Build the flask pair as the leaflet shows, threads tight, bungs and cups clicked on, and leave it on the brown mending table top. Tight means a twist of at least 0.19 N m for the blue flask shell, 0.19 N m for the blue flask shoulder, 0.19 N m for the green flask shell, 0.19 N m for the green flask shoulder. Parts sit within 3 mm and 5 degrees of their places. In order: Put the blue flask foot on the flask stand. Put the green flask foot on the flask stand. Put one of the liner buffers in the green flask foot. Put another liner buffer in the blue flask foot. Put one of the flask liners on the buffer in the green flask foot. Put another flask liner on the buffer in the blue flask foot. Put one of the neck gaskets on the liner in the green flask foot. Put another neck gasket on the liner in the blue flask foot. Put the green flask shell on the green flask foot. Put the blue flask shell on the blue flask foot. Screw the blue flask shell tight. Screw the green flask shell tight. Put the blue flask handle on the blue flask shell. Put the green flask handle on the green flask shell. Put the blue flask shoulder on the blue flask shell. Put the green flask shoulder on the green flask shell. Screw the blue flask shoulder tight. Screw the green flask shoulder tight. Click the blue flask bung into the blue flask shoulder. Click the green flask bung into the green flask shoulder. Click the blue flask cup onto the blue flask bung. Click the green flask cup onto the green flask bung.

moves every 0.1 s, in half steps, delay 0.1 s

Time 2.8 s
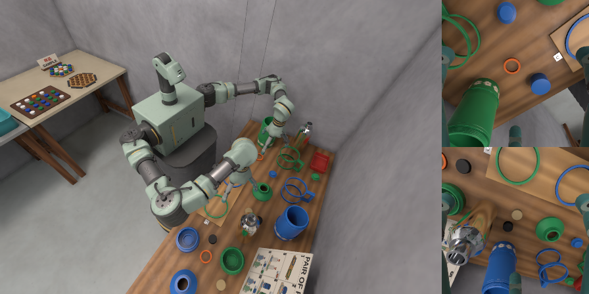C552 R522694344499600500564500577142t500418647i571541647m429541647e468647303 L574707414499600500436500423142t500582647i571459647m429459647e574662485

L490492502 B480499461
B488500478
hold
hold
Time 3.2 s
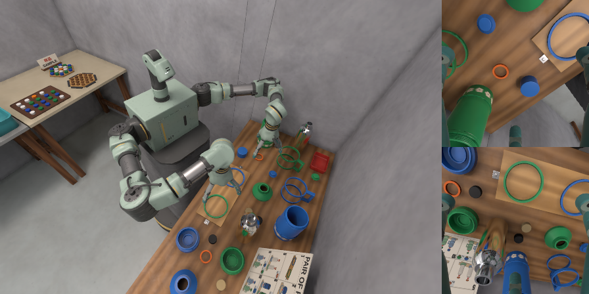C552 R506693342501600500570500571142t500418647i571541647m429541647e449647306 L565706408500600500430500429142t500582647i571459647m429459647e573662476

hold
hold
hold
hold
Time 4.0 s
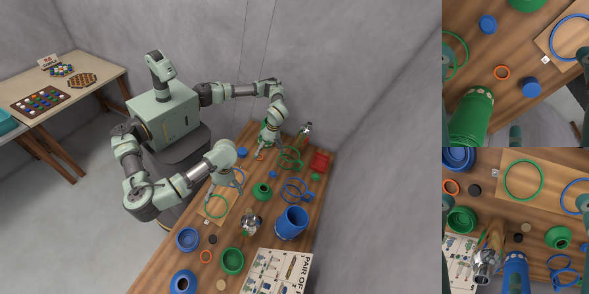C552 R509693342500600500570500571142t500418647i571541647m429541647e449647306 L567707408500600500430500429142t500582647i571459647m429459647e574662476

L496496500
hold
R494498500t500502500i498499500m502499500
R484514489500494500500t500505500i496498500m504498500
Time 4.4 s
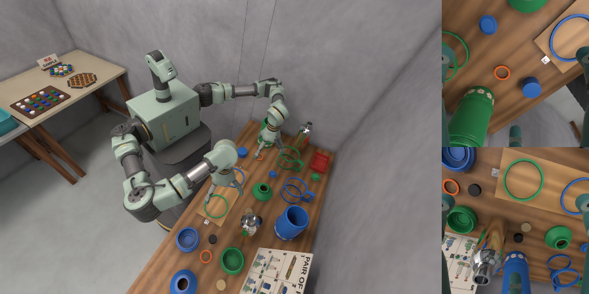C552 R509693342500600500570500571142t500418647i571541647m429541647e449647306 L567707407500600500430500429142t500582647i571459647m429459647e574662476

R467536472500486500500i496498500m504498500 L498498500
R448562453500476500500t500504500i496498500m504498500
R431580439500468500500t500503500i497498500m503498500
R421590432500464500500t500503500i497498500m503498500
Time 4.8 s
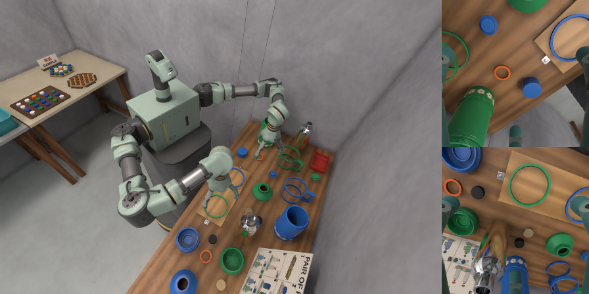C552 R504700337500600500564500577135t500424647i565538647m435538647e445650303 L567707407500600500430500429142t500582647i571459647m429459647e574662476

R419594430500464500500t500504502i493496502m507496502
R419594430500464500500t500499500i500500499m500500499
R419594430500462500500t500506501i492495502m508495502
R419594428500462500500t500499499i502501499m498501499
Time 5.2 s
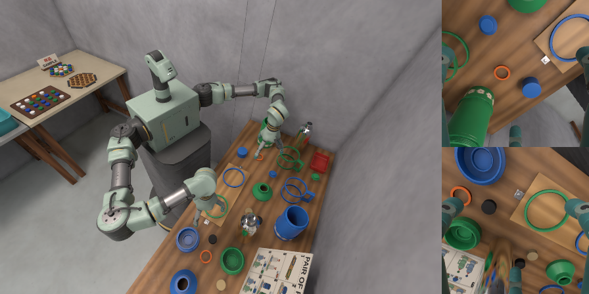C552 R491715326500600500547500588127t500427648i561535648m439535648e430659296 L567707407500600500430500429142t500582647i571459647m429459647e574662476

R419596428500462500500t500499499
R421596430500464500500
R425594434500464498500
R440586449500470500500
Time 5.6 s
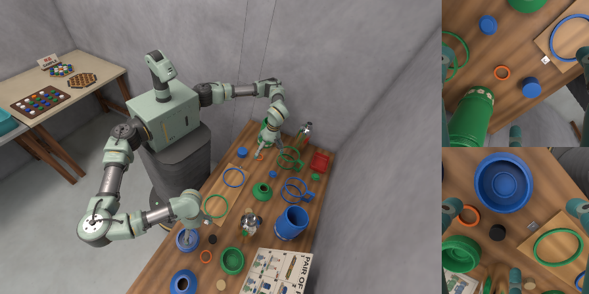C552 R479732314500600501527500596128t500427647i562536647m438536647e413667293 L567707407500600500430500429142t500582647i571459647m429459647e574662476

R458574466498476500500
R479552483498484500500
hold
hold
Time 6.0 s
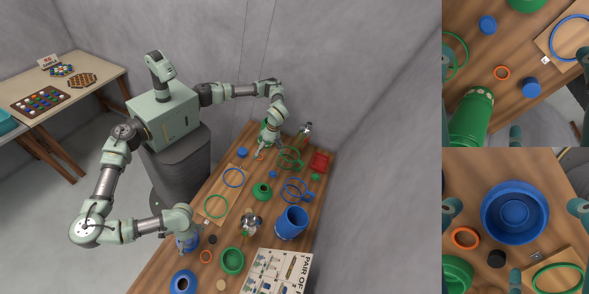C552 R472743308500600500514500599129t500427647i562536647m438536647e404673293 L566707407500600500430500429142t500582647i571459647m429459647e574662476

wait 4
R498496502
R498494504
hold
hold
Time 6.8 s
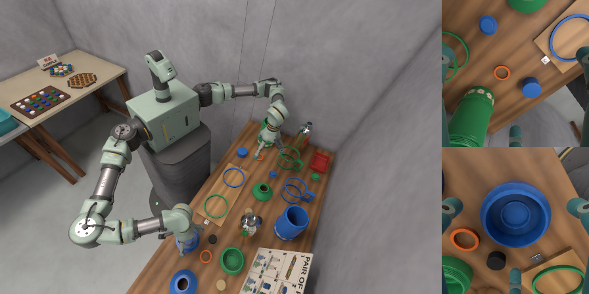C552 R472744308500600500513500599129t500427647i562536647m438536647e404673293 L567707407500600500430500429142t500582647i571459647m429459647e574662476

hold
R500524500
R500550500
R500570502
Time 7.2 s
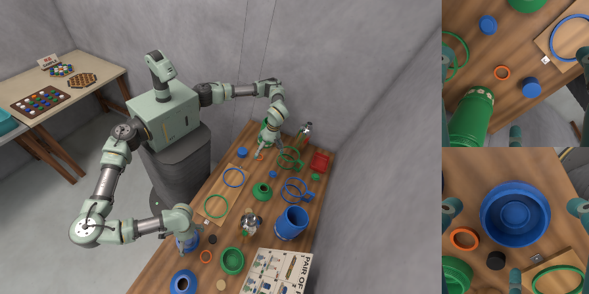C552 R472745308500600500513500599129t500427647i562536647m438536647e404674293 L567707407500600500430500429142t500582647i571459647m429459647e574662476

R498568500
R498546502
hold
hold
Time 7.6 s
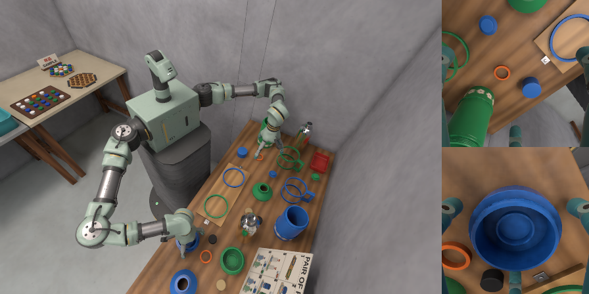C552 R472756308500600500513500599129t500427647i562536647m438536647e405680294 L567707407500600500430500429142t500582647i571459647m429459647e574662476

hold
hold
Rt500510500i493496500m507496500
Rt500514500i490494500m510494500
Ri490495500m510495500
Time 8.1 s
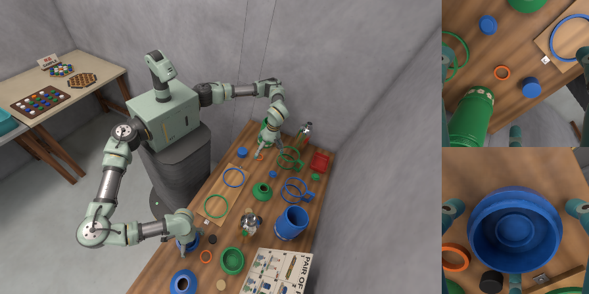C552 R472756308500600500513500599120t500432647i559534647m441534647e405680294 L567707407500600500430500429142t500582647i571459647m429459647e574662476

Rt500506500i497498500m503498500
Rt500491500i496498500
Rt500500501i489494500m511494500
Rt500512501i478487499m523487499
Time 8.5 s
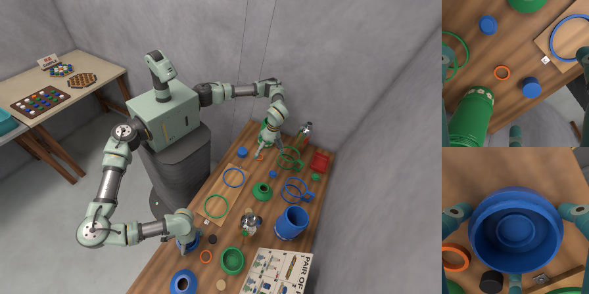C552 R472756308500600500513500599109t500435647i552530647m446531647e405680294 L567707407500600500430500429142t500582647i571459647m429459647e574662476

Rt500523500i470483496m532482496
Rm529484496
hold
Rt500520500i473486496m527484496
Rt500518500i476488497m524486497
R502484504500498500500t500514500i480490498m521488498
R507462512500496500500t500512501i483492499m518490499
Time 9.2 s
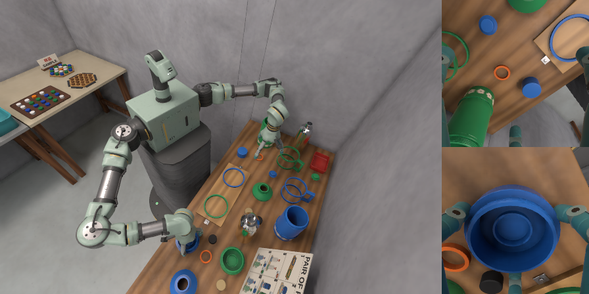C552 R472756308500600500513500599103t500437647i549528647m450529647e405680294 L567707407500600500430500429142t500582647i571459647m429459647e574662476

R522442535500490500500t500510501i485493500m515491500
R541436564500486500500t500509501i487494500m513492500
R558440589500482500500t500509501i488495500m513493500
R567452603500482500500t500511501i485493499m516491499e604480507
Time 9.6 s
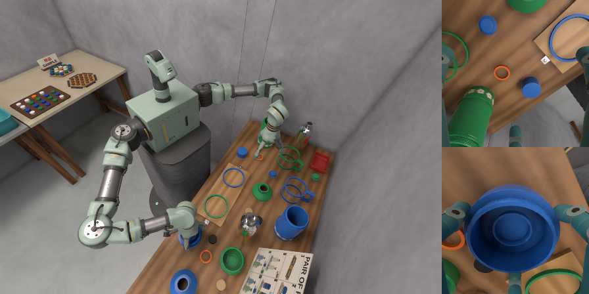C552 R476748314500600500508500600104t500436647i549528647m449529647e408677293 L566706407500600500430500429142t500582647i571459647m429459647e574662476

R571462609500482500500t500513501i483492499m518490499
R573472614500482500500i482491499m519489499
R573480614500482500500
R573486614502482500500
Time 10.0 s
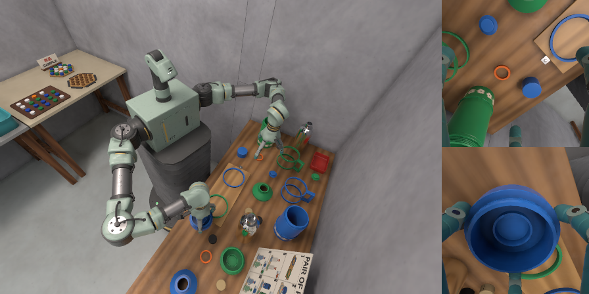C552 R488742332500600500498500600103t500436647i549528647m449529647e426674295 L567707407500600500430500429142t500582647i571459647m429459647e574662476

R573490614502480498500
R573494614502480498500
R575496614500480498500
R575498614500482500500
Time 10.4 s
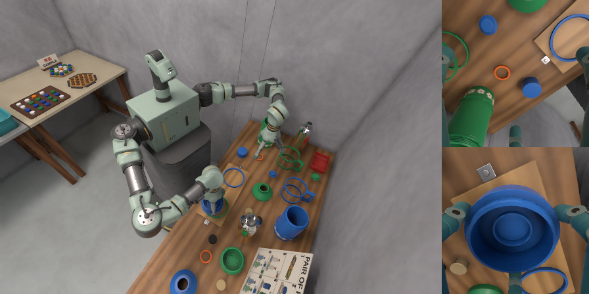C552 R500741350500600500486500599103t500436647i549528647m449529647e446675302 L567707407500600500430500429142t500582647i571459647m429459647e574662476

R575498614500482500500
R573498614500482500500
R573500614500482498500
R571504613500482498500
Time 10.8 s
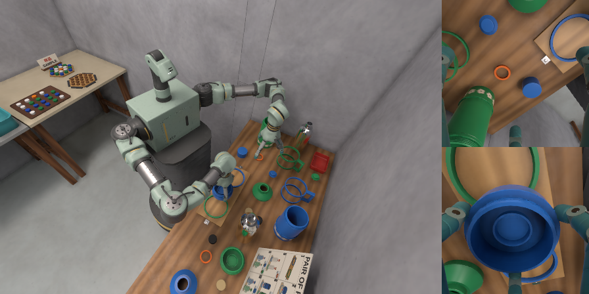C552 R513741369499600500476500597103t500436647i549528647m449529647e465676314 L567707407500600500430500429142t500582647i571459647m429459647e574662476

R571510609500482498500
R567518605500482498500
R556530589500484498500
R539542564502486498500
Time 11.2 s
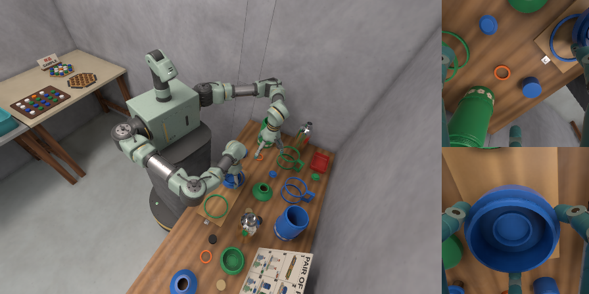C552 R525744387500600500466500594103t500436647i549528647m449529647e480677330 L567707407500600500430500429142t500582647i571459647m429459647e574662476

R520540535
hold
R500508504500498498500
hold
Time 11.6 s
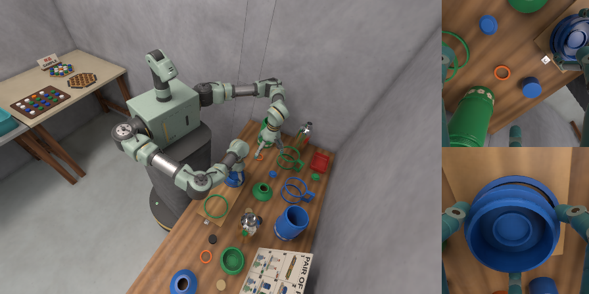C552 R529750393500600501462499593103t500436647i549528647m449529647e485682338 L567707407500600500430500429142t500582647i571459647m429459647e574662475

hold
hold
hold
hold
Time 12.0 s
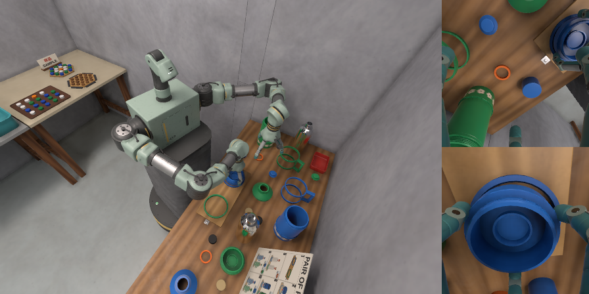C552 R529750393500600500462500592103t500436647i549528647m449529647e485682339 L567707407500600500430500429142t500582647i571459647m429459647e574662476

R496498498
hold
R496498498
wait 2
R496496502
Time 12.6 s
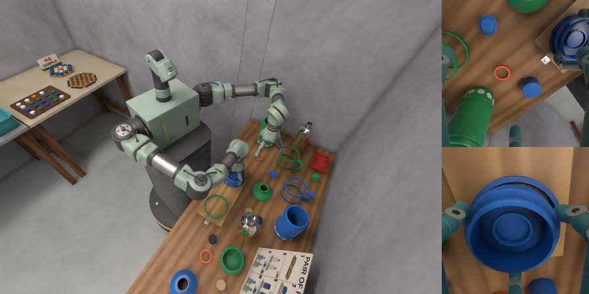C552 R529750393500600500462500592103t500436647i549528647m449529647e485682338 L567707407500600500430500429142t500582647i571459647m429459647e574662476

R494498504498500500500
R492502506
R494506504
R494508502
R496510500
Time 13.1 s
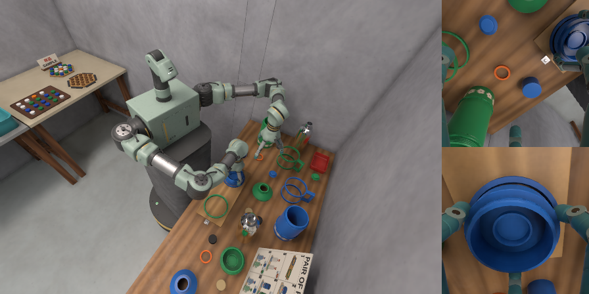C552 R529751393500600500461500592103t500436647i549528647m449529647e485682339 L567707407500600500430500429142t500582647i571459647m429459647e574662476

R496510500
R498508500
R498504500
hold
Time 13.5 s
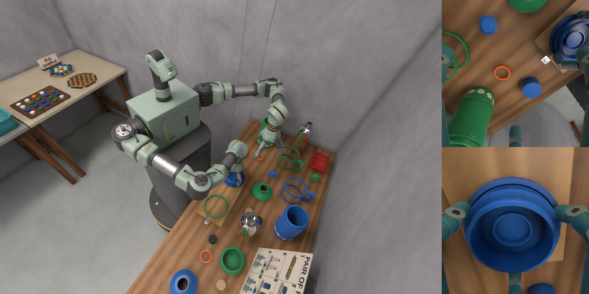C552 R528753393500600500462500592103t500436647i549528647m449529647e485683339 L567707407500600500430500429142t500582647i571459647m429459647e574662476

hold
Rt500509501i487493500m514491500
Rt500503500i495498500m505497500
Rt500499500i501500500m499500500
R496498500500500500500t500498500i502501500m498501500
Rt500497500i503502500m498502500
R496492500t500496500i503502500m497502500
R498466500t500491499i511507500m490506500
R498434500t500494500
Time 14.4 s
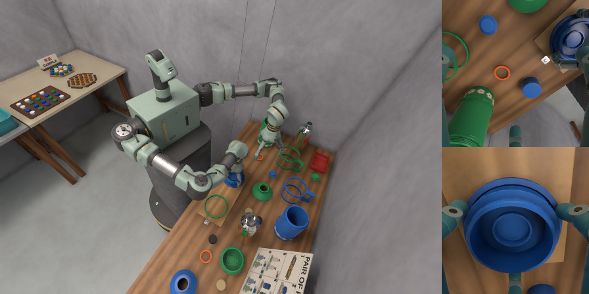C552 R528753393500600500462500592111t500432647i552530647m446531647e485684339 L567707407500600500430500429142t500582647i571459647m429459647e574662476

R498396500t500497499i508505499
R498372500
R496356502t500501500
R496352502
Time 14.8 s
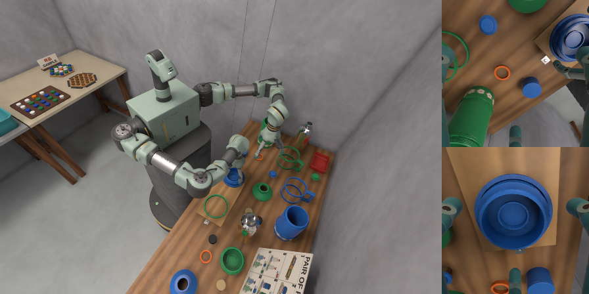C552 R529740393500600500462500592129t500426647i563536647m437536647e486675338 L567707407500600500430500429142t500582647i571459647m429459647e574662476

R496352502
R498352500
R498352500
R496354494
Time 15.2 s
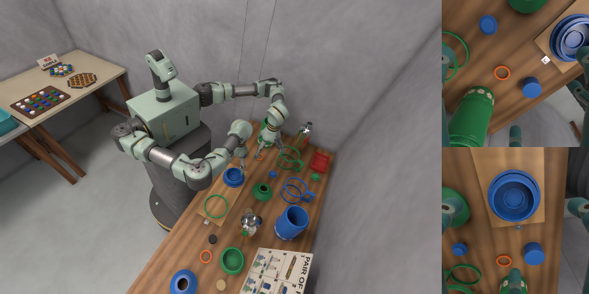C552 R528716393500600500462500592130t500427647i563536646m437536647e485658338 L567707407500600500430500429142t500582647i571459647m429459647e574662476

R494372468500502500500
R493398436500504500500
R491436397500508500500
R490466373500512500500
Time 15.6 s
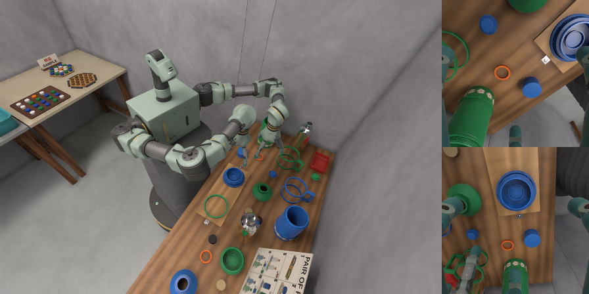C552 R528695389500600500462501593130t500427647i563536646m437536647e482642337 L567707408500600500430500429142t500582647i571459647m429459647e574662476

R491488357500514502500e441500427
R491496353500514500500
R491498353500514500500
R489498355500514500500
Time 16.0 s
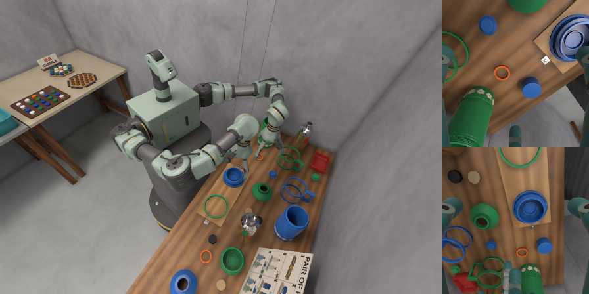C552 R527691368500600500469500595130t500427647i563536646m437536647e472640325 L567707407500600500430500429142t500582647i571459647m429459647e574662475

R489498355500516500500
R487498355500516500500
R489498355498516500500
R489498353498514500500
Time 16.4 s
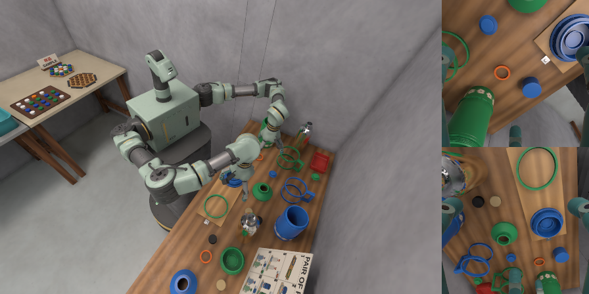C552 R526691344500600501477499597130t500427647i563536646m437536647e462640316 L567707407500600500430500429142t500582647i571459647m429459647e574662476

R489496355498514500500
R489496353498514500500
R489498355498514500500
R489498355498514500500
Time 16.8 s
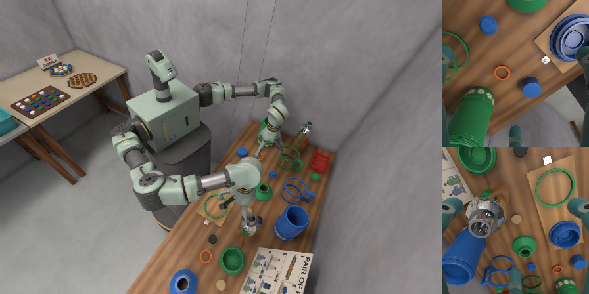C552 R525691320499600500485499599130t500427647i563536646m437536647e455640311 L567707407500600500430500429142t500582647i571459647m429459647e574662476

R489502355500516500500
R489512361500514498500
R491548391498510498500
R491588428
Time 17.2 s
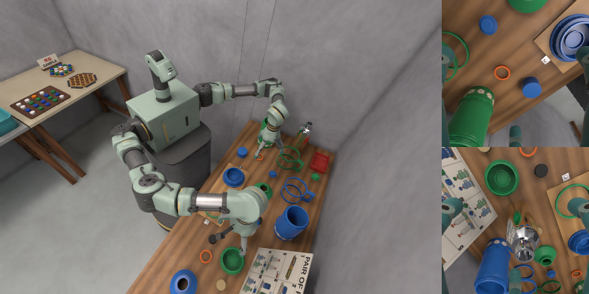C552 R524691296499600501493499600130t500427647i563536646m437536647e455640311 L567707407500600500430500429142t500582647i571459647m429459647e574662476

R494622464498502500500
R495638486
R496644498
R496644502
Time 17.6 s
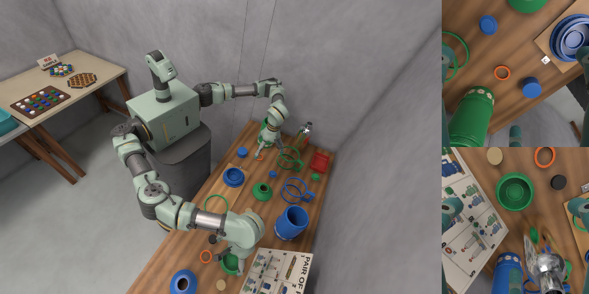C552 R523708287499600500496500600130t500427647i563536646m437536647e456651309 L567707407500600500430500429142t500582647i571459647m429459647e574662476

R496642502
R496636502
R496618502
R498592504
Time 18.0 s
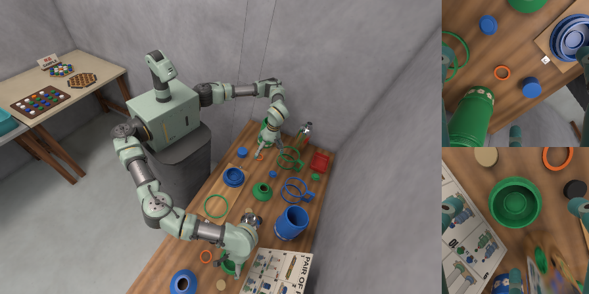C552 R523732286499600500496500600130t500427647i563536646m437536647e456666307 L567707407500600500430500429142t500582647i571459647m429459647e574662476

R498556502
hold
hold
hold
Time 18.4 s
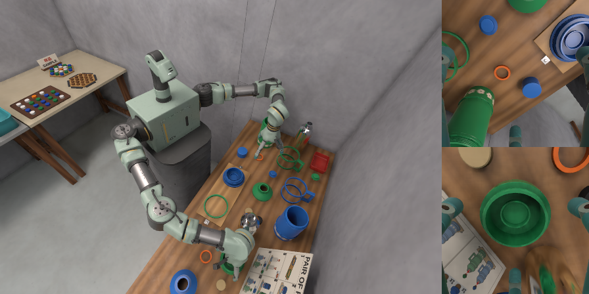C552 R523744287500600500496500600130t500427647i563536646m437536647e457673308 L567707407500600500430500429142t500582647i571459647m429459647e574662476

hold
R496498502
R496502502
R496522502
R496546502
R496562502
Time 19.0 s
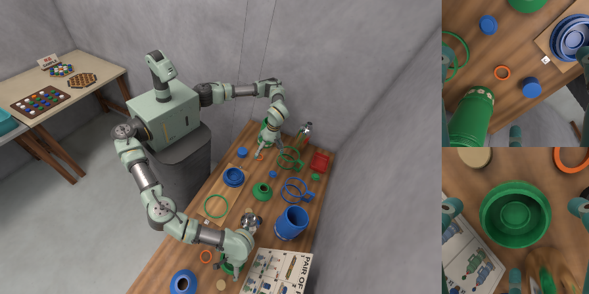C552 R523745287500600500496500600130t500427647i563536646m437536647e457674308 L567707407500600500430500429142t500582647i571459647m429459647e574662476

R496562502
R496544502
hold
hold
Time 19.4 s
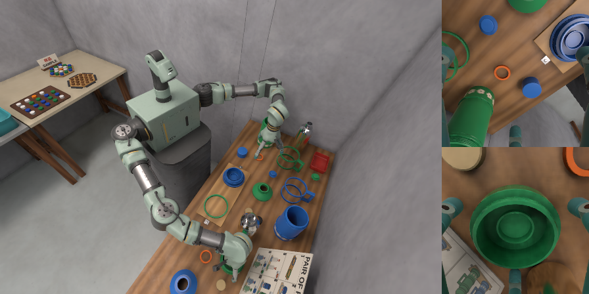C552 R523755287499600501496499600130t500427647i563536646m437536647e458680309 L567707407500600500430500429142t500582647i571459647m429459647e574662476

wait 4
R496498502
hold
hold
Rt500509499i492496500m506497499
Rt500512499i489494500m509495499
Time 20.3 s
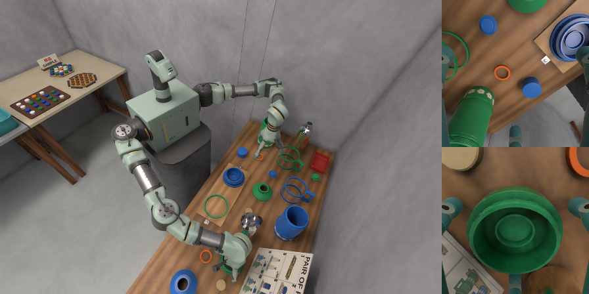C552 R523756287500600500496500600129t500427647i563536646m437536647e458681310 L567707407500600500430500429142t500582647i571459647m429459647e574662476

Rt500511500i489494500m510495500
Rt500506500i496497500m504498500
Rt500501501
Rt500501501i488493500m512493500
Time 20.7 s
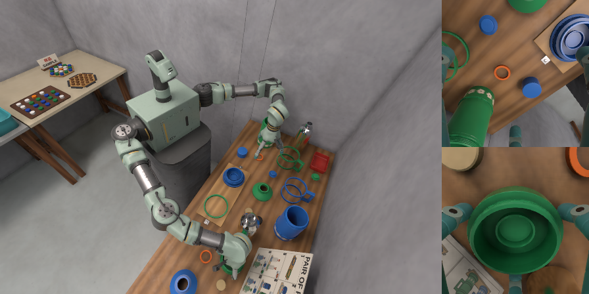C552 R523756287500600500496500600107t500439647i553531646m446531647e458681310 L567707407500600500430500429142t500582647i571459647m429459647e574662476

Rt500511502i476486499m524486499
Rt500520500i469483496m531482496
Ri471485496m530485496
R496498502i472486496m529486496
R496480502t500517500i474487497m526486497
R496452502t500514500i477489498m523488498
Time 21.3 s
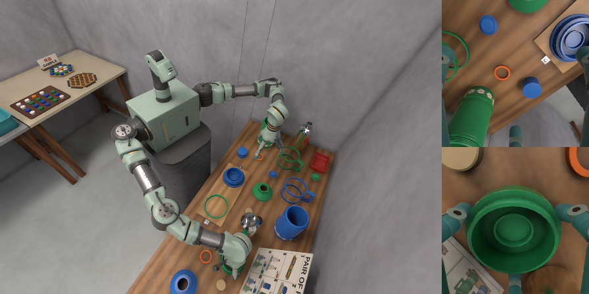C552 R523756287500600500496500600102t500438647i550528647m449528647e458681310 L567707407500600500430500429142t500582647i571459647m429459647e574662476

R496414502t500511500i481491499m520490499
R496382502t500509501i484492500m517491500e493440488
R496362502t500507501i486494500m515493500
R496354502t500508501i487494500m513493500
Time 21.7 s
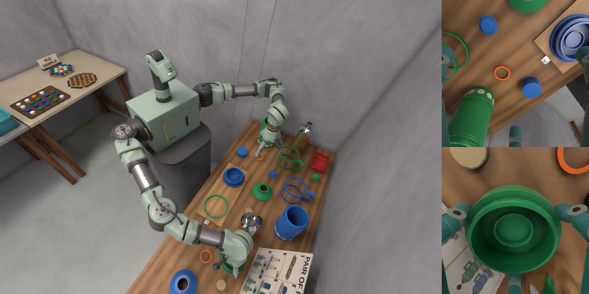C552 R523746287500600500496500600103t500438647i550528647m448528647e456674307 L567707407500600500430500429142t500582647i571459647m429459647e574662476

R496352502t500509501i486493500m515492500
R496352502500500500500t500512500i483492499m518490499
R490356508500498500500t500513500i482491499m519490499
R477364519500496500500i481490499m519489499
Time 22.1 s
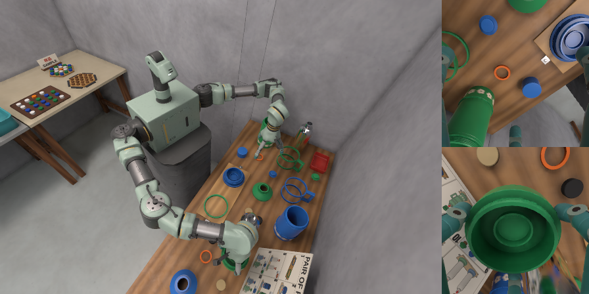C552 R523722287500600500496500600103t500437648i551527647m448528647e455661306 L567707407500600500430500429142t500582647i571459647m429459647e574663476

R452392538500488500500
R425432559500480500500i482491499m518489499
R411482570500476500500
R413534568500478500500t500511500i484491499m517490499
